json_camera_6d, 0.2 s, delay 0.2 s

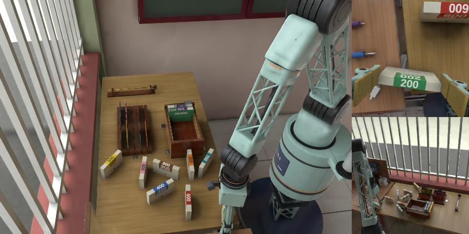R 183 372 1182, -2 72 69, 9 -68 72, 120. Base. Camera 1156, 2 -72 -69
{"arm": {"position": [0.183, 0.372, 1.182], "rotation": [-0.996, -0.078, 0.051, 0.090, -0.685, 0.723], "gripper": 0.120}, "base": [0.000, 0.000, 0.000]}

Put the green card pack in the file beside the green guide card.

{"arm": {"position": [0.180, 0.321, 1.157], "rotation": [-0.998, -0.062, 0.029, 0.064, -0.686, 0.725], "gripper": 0.117}, "base": [0.000, 0.000, 0.000]}
